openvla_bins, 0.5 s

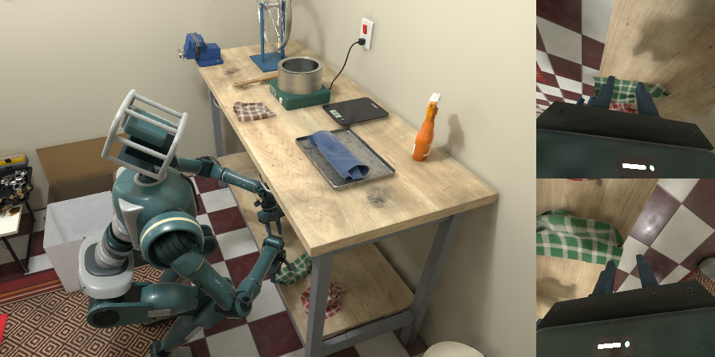R 31 405 1659, 3 75 66, -47 60 -65, 37. L 31 247 1791, 19 93 31, 87 -31 39, 38. Base. Camera 1647, -1 -79 -61

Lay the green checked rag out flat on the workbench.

128 123 150 138 169 176 86 128 128 128 128 128 128 87 128 128 128
